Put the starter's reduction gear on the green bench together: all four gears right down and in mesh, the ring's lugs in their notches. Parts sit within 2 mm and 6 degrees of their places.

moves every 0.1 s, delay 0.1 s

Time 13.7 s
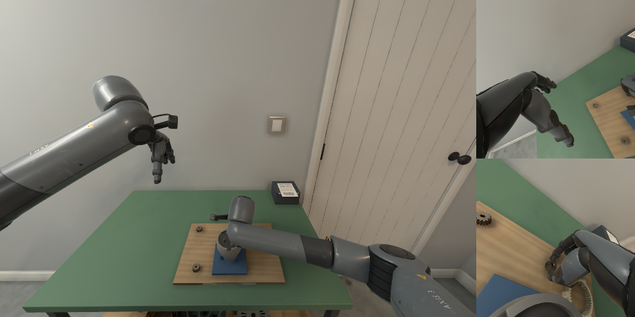C524 R502634375499600500509500600008t515528623i525562625m506544569r487540560e580587304 L447556359500600500513501401096t517513622i529394623m506393625r482393621e394553279

R501495500
R500488499500499499500
R499478497500496500500t504513497m500500497r500501498
R497470494500492500500
R496460491500488500500
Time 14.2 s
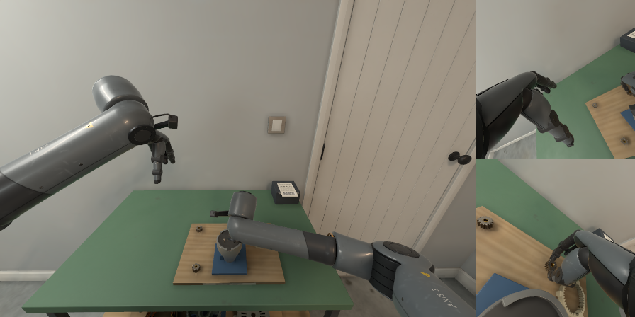C524 R502627374500600500506500600008t516528623i525562625m506544565r487542557e581586305 L447556359500600500513500401096t517513622i529394623m506393625r482393621e394553279

R495452488500486500500e511478503
R494451486499485500500e511476503
R493455484499484500500
R490467475499484500500
R486481465500485500500
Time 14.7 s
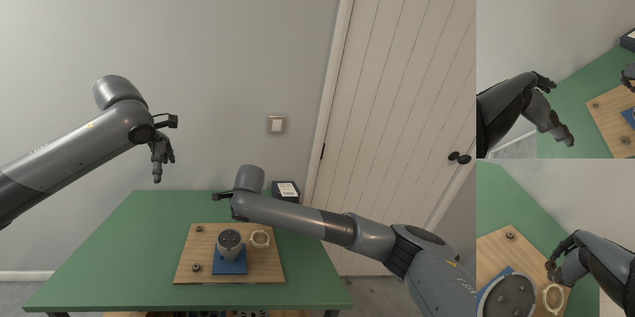C524 R499604367500600500479500598008t516528623i525562625m506544564r487542556e586575306 L447555359500600500513500401096t517513622i529394623m506393625r482393621e394553279

R483497459500486500500
R483508459499487500500
R487513468499490500500
R492511479500493500500
R496507490
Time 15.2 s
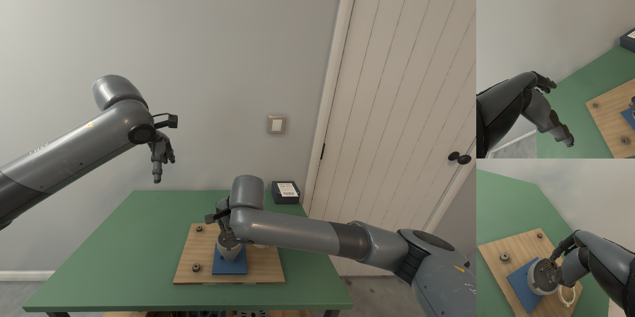C524 R491604348500600500457500590008t516528623i525562625m506544564r487542556e589577304 L447555359500600500513500401096t517513622i529394623m506393625r482393621e394553279

R499503497499499500500
hold
R500500500
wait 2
R500500500
R501501501500498500500
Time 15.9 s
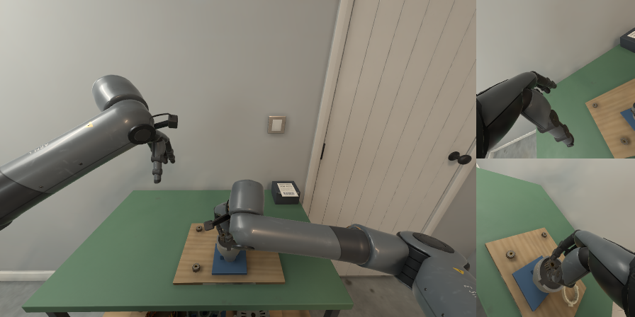C524 R491606346500600500455500589008t516528623i525562625m506544564r487542556e589578304 L447555359500600500513500401096t517513622i529394623m506393625r482393621e394553279

R501503501
R501504501
R500505500
R500505500
R500505500
